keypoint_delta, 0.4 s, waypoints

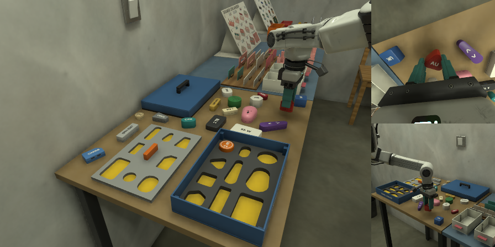R 347 427 821, 0 100 0, -57 0 -82, 40. Base. Camera 488, -2 52 85, 100 5 0

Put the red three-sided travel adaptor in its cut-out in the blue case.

R421461424498499489502499512 B500500500
